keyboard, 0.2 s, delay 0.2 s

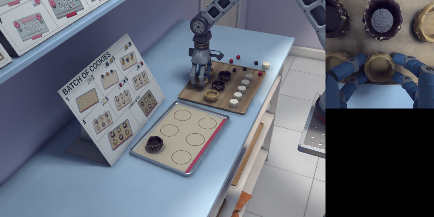R 122 851 1323, 0 100 0, -39 0 -92, 44, tips 19 -31 146, 18 30 146, -18 30 146, -18 -30 146. Camera 1743, -3 60 80, 100 5 0

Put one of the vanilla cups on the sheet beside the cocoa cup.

> x20 thumb -1 6 -3 index 0 -11 -3 middle 0 -10 -4 ring 0 11 -4
